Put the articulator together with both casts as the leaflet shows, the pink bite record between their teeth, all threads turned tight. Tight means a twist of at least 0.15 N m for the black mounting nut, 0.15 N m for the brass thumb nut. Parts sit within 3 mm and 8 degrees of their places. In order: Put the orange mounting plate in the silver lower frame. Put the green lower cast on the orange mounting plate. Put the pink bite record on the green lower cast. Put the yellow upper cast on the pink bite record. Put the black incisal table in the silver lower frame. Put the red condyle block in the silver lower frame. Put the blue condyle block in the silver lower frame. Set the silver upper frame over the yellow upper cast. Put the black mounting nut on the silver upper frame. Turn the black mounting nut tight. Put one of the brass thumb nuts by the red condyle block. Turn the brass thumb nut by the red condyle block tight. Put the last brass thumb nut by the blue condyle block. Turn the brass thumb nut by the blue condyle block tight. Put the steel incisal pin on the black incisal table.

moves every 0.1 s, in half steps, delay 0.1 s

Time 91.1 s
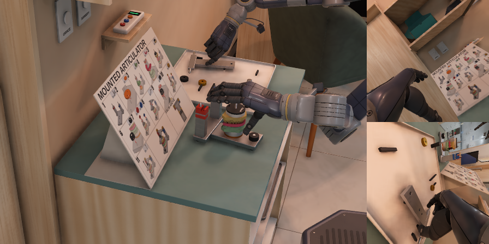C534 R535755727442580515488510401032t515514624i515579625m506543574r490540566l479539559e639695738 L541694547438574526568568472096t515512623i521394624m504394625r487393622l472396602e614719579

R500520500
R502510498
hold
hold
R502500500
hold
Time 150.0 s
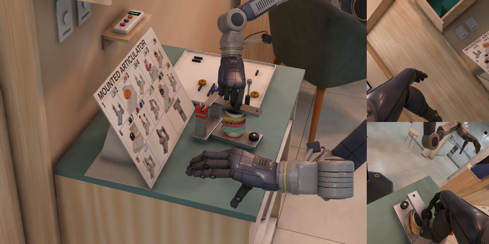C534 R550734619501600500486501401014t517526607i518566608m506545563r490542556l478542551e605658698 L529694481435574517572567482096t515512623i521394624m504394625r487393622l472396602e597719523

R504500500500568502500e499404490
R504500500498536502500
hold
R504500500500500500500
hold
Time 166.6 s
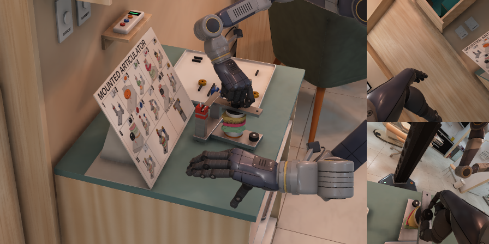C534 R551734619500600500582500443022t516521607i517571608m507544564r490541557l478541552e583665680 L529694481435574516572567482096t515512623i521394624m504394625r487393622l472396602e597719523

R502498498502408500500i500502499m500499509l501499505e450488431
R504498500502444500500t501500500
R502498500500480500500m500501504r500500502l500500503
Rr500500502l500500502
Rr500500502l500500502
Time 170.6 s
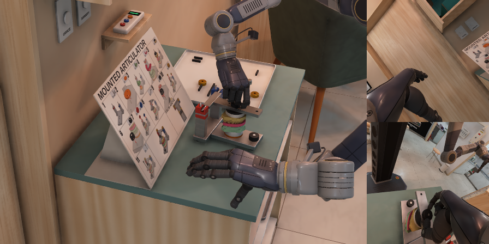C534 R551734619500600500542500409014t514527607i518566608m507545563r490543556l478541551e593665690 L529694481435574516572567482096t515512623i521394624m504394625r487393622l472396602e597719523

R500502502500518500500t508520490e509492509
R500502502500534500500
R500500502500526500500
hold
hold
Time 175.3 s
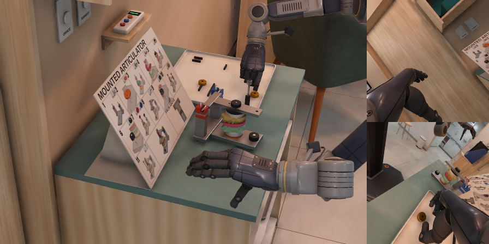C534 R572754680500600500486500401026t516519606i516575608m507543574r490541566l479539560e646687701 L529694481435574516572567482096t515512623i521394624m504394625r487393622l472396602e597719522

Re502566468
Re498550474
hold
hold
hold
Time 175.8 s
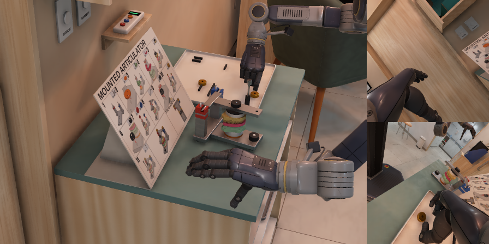C534 R572754680500600500486500401026t516519606i516575608m507543574r490541566l479539560e647697696 L529694481435574516572567482096t515512623i521394624m504394625r487393622l472396602e597719522

R500518498
R500536498
R500542498
R500534500
R502520500
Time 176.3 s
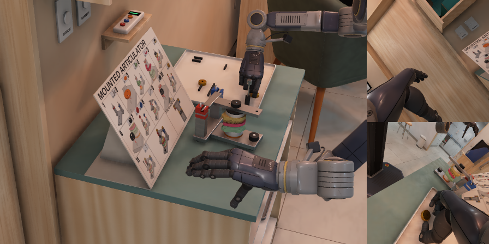C534 R572762680500600500486500401026t516519606i516575608m507543574r490541566l479539560e646701694 L529694481435574516572567482096t515512623i521394624m504394625r487393622l472396602e597719522

hold
hold
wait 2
Rt501504500i501496500
Rt501505500i501495500
Ri501495500
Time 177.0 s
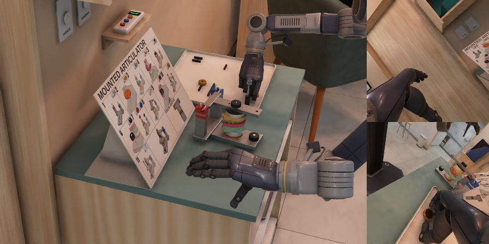C534 R572763679500600500486500401023t516520606i517573608m507543574r490541566l479539560e646701694 L529694481435574516572567482096t515512623i521394624m504394625r487393622l472396602e597719522

Ri500495500
Ri500495500
Rt500502500i500495500
Rt500503500i500495500
Rt501504500i501495500
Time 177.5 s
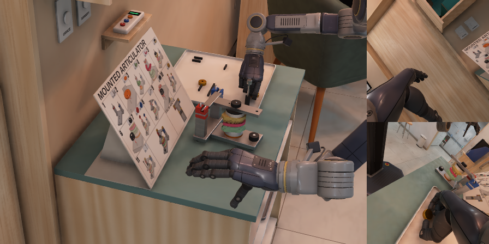C534 R572763679500600500486500401015t517525606i517566608m507543574r490541566l479539560e646701694 L529694481435574516572567482096t515512623i521394624m504394625r487393622l472396602e597719522

Rt500499500i500499500
Rt500502499i501497498m500500499r500500499l500500499
Rt500504498i501495497m500500497r500500497l501500497
Rt500506498
Rt501506498i501493498m500500497r500500497l501501497
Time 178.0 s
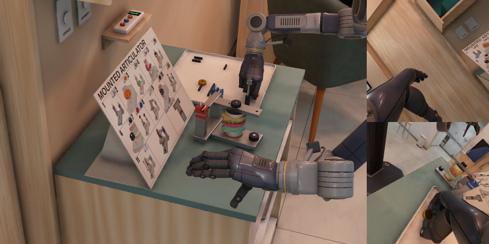C534 R572763680500600500486500401013t517526606i518565608m507543572r490540563l479539558e646701694 L529694481435574516572567482096t515512623i521394624m504394625r487393622l472396602e597719522

Rm500500497r500500497l501501497
Ri501492497m500500497
Rt500505498m500500497r500500497l500500498
Rm500500497r500500497l500500498
R502496498
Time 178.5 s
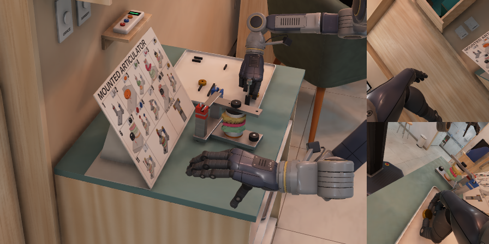C534 R572762679500600500486500401012t517527607i517565608m507544567r490540559l479540554e646701694 L529694481435574516572567482096t515512623i521394624m504394625r487393622l472396602e597719522

R502476500m500500497r500501497l500501498
R500452500
R500424498e501470520
R500404496500498500500m500501498r499501499l500501499e499460524
R491398485500492500500e482458525
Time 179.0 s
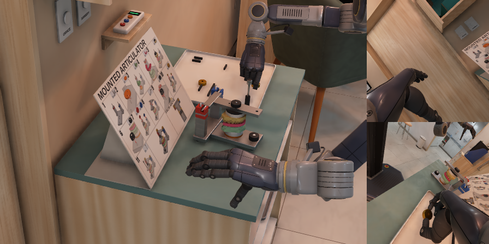C534 R571747679500600500487500401012t517527607i517564608m507544564r490541557l479541552e647695697 L529694481435574516572567482096t515512623i521394624m504394625r487393622l472396602e597719522

R480402469500486500500e463460522
R465420448500484500500m500501499r500502499e443468517
R452438431500484500500e427474510
R445456420500484500500e416478503
R443466416500482500500e410480495
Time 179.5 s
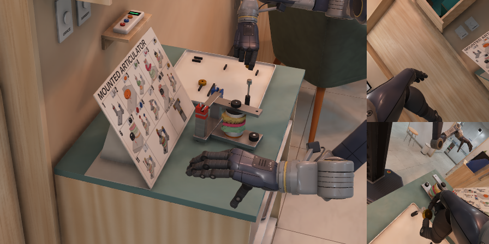C534 R561728665500600501501501400013t517527607i517564608m507545563r490543556l478541551e631687701 L529694481435574516572567482096t515512623i521394624m504394625r487393622l472396602e597719522

R441476414498482500500e405486484
R439482414498484500500e403486476
R439488412500484500500e404486468
R439492412500484502500e406486460
R439496412500484502500e409484452
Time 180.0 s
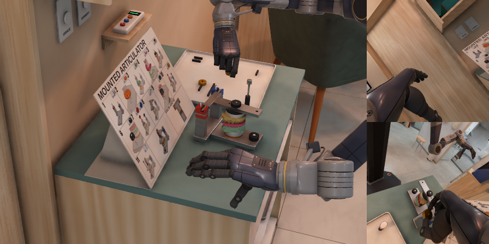C534 R544723641501600500517500401013t517527607i517564608m507545563r490543556l478541551e605682694 L529694481435574516572567482096t515512623i521394624m504394625r487393622l472396602e597719522

R439500412500484502500
R441506412500482502500
R443514416500484502500
R454520433500486502500
R467524452500490502500
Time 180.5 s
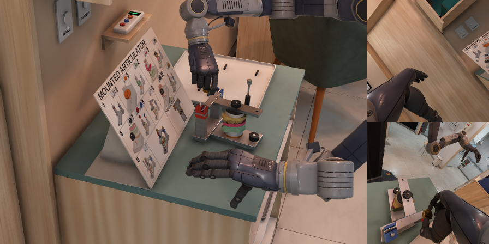C534 R527726619500600500532500405013t517527607i517564608m507545563r490543556l478541551e584680676 L529694481435574516572567482096t515512623i521394624m504394625r487393622l472396602e597719522

R485516475500494502500
R498504494
Re496492500
hold
hold
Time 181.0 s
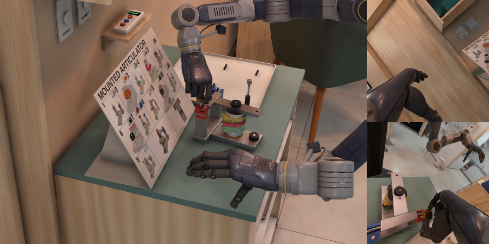C534 R525729616500600500535500406013t517527607i517564608m507545563r490543556l478541551e581679673 L529694481435574516572567482096t515512623i521394624m504394625r487393622l472396602e598719522

R502502502
R502506504498500500500
R502508504
R502508502
R502506498
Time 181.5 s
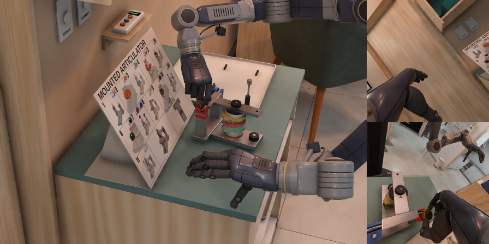C534 R525730616500600499535500406013t517527607i517564608m507545563r490543556l478541551e581681673 L529694481435574516572567482096t515512623i521394624m504394625r487393622l472396602e598719522

R502504496
R502502498
R502502498
R502504498t499506497i501493497
R502504500
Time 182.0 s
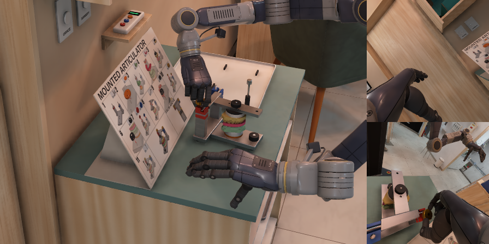C534 R525732616500600500535500406013t518527607i517564608m507545563r490543556l478541551e581681672 L529694481435574516572567482096t515512623i521394624m504394625r487393622l472396602e598719522

R502506500
R502508500
hold
R502500500
hold
hold
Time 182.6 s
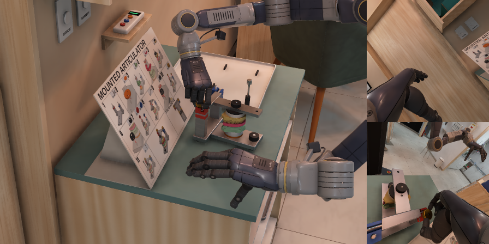C534 R525733616500600500535500406013t517527607i517565608m507545563r490543556l478541551e581682672 L529694481435574516572567482096t515512623i521394624m504394625r487393622l472396602e598719522

R502500500500540500500t500507496i502491496
R502500502502582500500e555522557
R502500502500598500500
R502500502498596500500e559514552
R502500502498592500500
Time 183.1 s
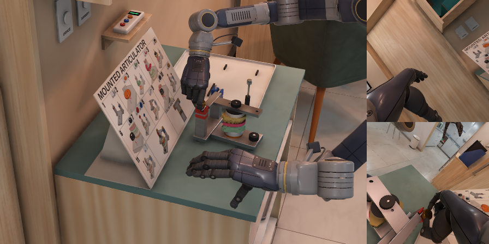C534 R525733616500600500470500405013t517527607i518565608m507545563r490543556l478541551e594686684 L529694481435574517572567482096t515512623i521394624m504394625r487393622l472396602e598719522

R502500502500588500500e538508528
R504500500500584500500
R504500500500582500500
R504500500500584500500
R504500500500588500500
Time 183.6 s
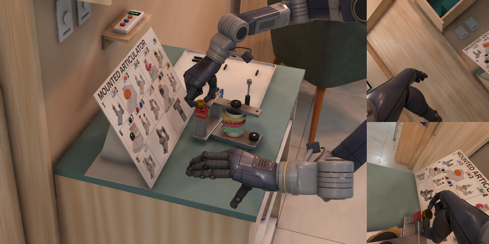C534 R525733617500600500411500455013t516528607i518565608m507545563r490543556l478541551e600688688 L529694481435574516572567482096t515512623i521394624m504394625r487393622l472396602e597719522

R504500500500592498500
R504500500500596498500
R504500500502598500500
R504500500502598500500e443514424
R504500500500598498500
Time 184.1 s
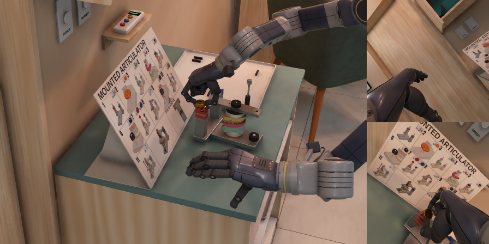C534 R525733617499600499409500541013t516528607i518565608m507545563r490543556l478541551e590695674 L529694481435574516572567482096t515512623i521394624m504394625r487393622l472396602e597719522

R504500500500600498500e445506410
R504500500502588498500
R504500500502550498500
hold
hold
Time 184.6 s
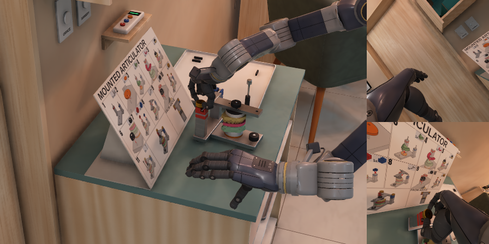C534 R525733617499600500447500585013t516528607i518565608m507545562r490543556l478541551e582697659 L529694481435574517572567482096t515512623i521394624m504394625r487393622l472396602e597719522

hold
R504500500500498498500t501504498i501494498
R502498500500496498500t500501500i500498500
R502498500500492500500t500499500i500501500
R502496500500482500500t499497500i499503500
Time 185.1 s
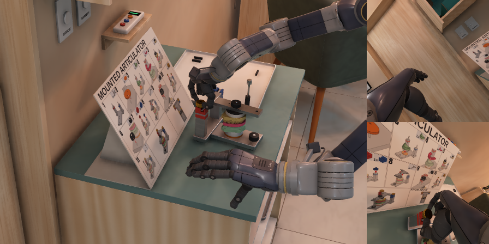C534 R525733617500600500444500583013t517527607i518566609m507545562r490543556l478541551e582697659 L529694481435574517572567482096t515512623i521394624m504394625r487393622l472396602e597719522

R500498502500448500500t499496500i500504500e519492547
R500498502500414500500t499495500i499505499m500500501r500499501l500500501
R502498502500398500500t500497500m500499505r500498504e553488589
R502498502498392500500i499502499m500498507r500499503l501498505
R502498502498392500500m500498507r500498506l500499503e559480578
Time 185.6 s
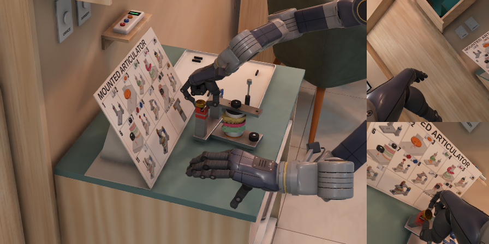C534 R525733617501600500402501522021t516522607i517572608m507544567r490542559l478541553e592694677 L529694481435574517572567482096t515512623i521394624m504394625r487393622l472396602e597719522

R500498500498394502500m500500506r500499504l501497504
R500498500498402502500m500500505r500500504l501498503
R500498500498412502500r500500503e518468531
R500498500498416500500l500500502e501462520
R500498500498418500500r500500502
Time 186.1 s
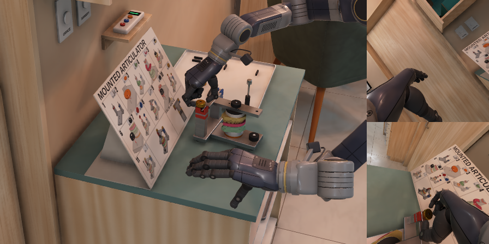C534 R525733617501600501422501438021t516522607i517572608m507543574r490541564l479538558e599686689 L529694481435574516572567482096t515512623i521394624m504394625r487393622l472396602e597719522

R498496500498418502500r500500502
R500496498498412500500l500501501
R502498498498406500500e448494459
R502498498498400500500
R502498498500396500500
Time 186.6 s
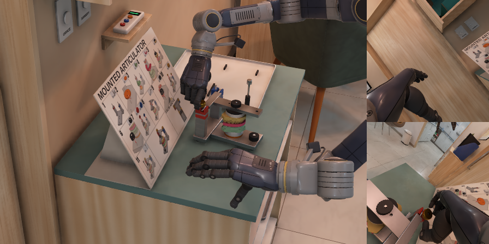C534 R525733617500600500495500400021t516522607i517572608m507543574r490541566l478539559e589684681 L529694481435574516572567482096t515512623i521394624m504394625r487393622l472396602e597719522

R502500496500394500500e423466417
R502500498500394500500e424452407
R502498500500394502500
R504496500500394502500
R504498500502424500500
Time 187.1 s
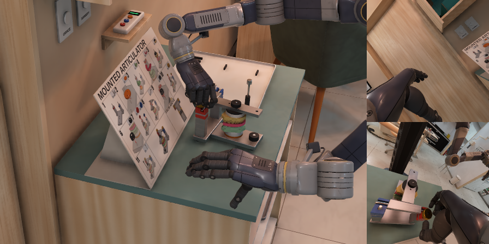C534 R525733616500600499581499441021t516522607i517572608m507543574r490541566l479539559e571675656 L529694481435574516572567482096t515512623i521394624m504394625r487393622l472396602e597719522

R504498500502468500500
hold
hold
R502500502502500500500
hold
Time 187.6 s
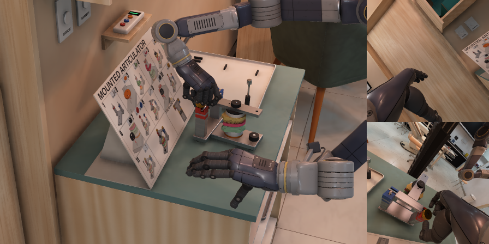C534 R525733616500600499588500453021t516522607i517572608m507543574r490541566l479539559e569674652 L529694481435574516572567482096t515512623i521394624m504394625r487393622l472396602e597719522

Rt501505500i501495500
hold
R504500502500502500500i501495500
Ri500495500
R504500500500502500500t500501500i500495500
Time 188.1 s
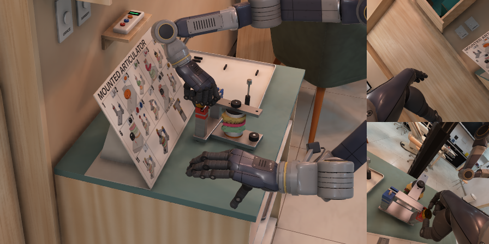C534 R525733616500600500588500453013t517527607i518566608m507543574r490541566l479539559e569674652 L529694481435574517572567482096t515512623i521394624m504394625r487393622l472396602e597719522

Rt500497500i500499500
R502500502500502500500t500501498i501498498m500500499r500500499l500500499
Rt500505497i501495497m500500497r500500497l501500497
R502500502500502502500t500507498i501493497
R502498500500504502500m500500497r500500497
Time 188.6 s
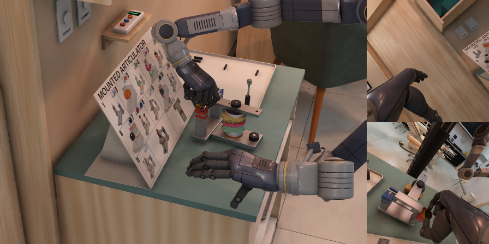C534 R525733616500600500587500451012t517527606i518565607m507543572r490541564l479539557e570674653 L529694481435574517572567482096t515512623i521394624m504394625r487393622l472396602e597719522

R502498500500516500500t500506498i501491497m500500497r500500497l501501498e501496510
R502500502500554500500t501507498m500500497l501500498
R502500502500590500500m500500497r500500497l500500498
R502502502500606500500m500500497r500500497l500500498e562534602
R502502502498608500500
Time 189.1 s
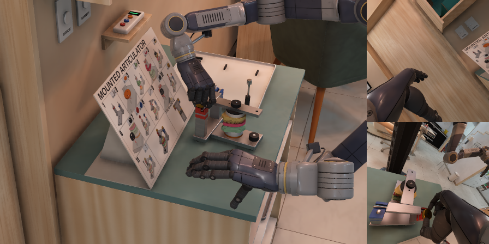C534 R525733616500600501547501412012t517527606i517565608m507543567r490541560l479539554e578678669 L529694481435574517572567482096t515512623i521394624m504394625r487393622l472396602e597719522

R502502502498608500500m500500497r500501497l500501498e575528587
R502500502500606500500
R502500502500600500500
R502500502498592502500m500501498r499501498l500501499e551496547
R502500502498586502500
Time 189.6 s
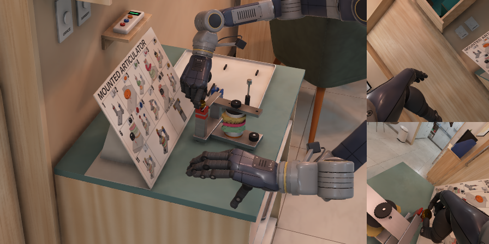C534 R525733616500600501455501411012t517528607i517565608m507544564r490542557l479541552e595681688 L529694481435574517572567482096t515512623i521394624m504394625r487393622l472396602e597719522

R502500502500580500500e523496519
R504502502500578500500
R504502500500578500500
R504502500500578500500
R504502500500584500500
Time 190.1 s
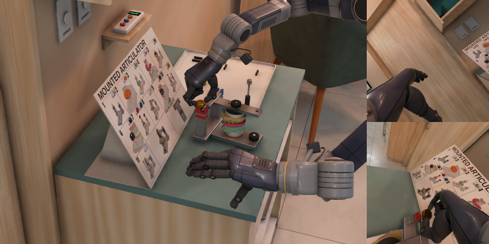C534 R525733617500600500407500464012t517528607i517565608m507545563r490542556l478541551e598682689 L529694481435574516572567482096t515512623i521394624m504394625r487393622l472396602e597719522

R504502500500596500500e459528451
R502500500502604500500
R502500500502608500500e437524420
R502500500500608500500
R502500500502608498500e442516404
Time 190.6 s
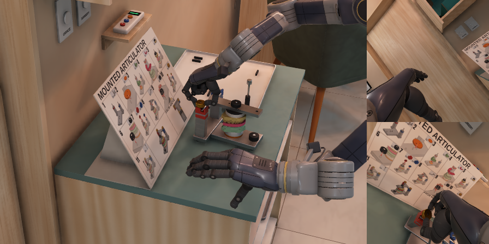C534 R525733617499600499416500555012t517527607i517565608m507545563r490542556l478541551e585689672 L529694481435574516572567482096t515512623i521394624m504394625r487393622l472396602e597719522

R504500500502592498500
R504500500502550498500
R504500500502516498500
hold
hold
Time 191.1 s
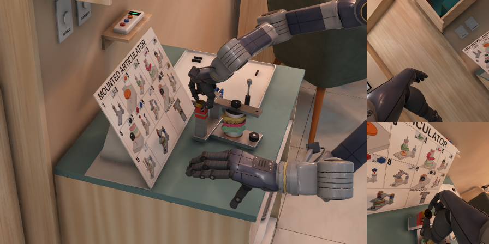C534 R526733617500600500447500585012t517527607i517565608m507544563r490542556l478541551e579691661 L529694481435574516572567482096t515512623i521394624m504394625r487393622l472396602e597719522

R502500500500498500500t500504498i501494497r500501500
R502500500500496500500t500501500i500499500r500500499
R502500500500492500500t500499500i500501500r500499500
R500502500500480500500t499497500i499503500r500499500
R500502500500446500500t499495501i499504500e521488549
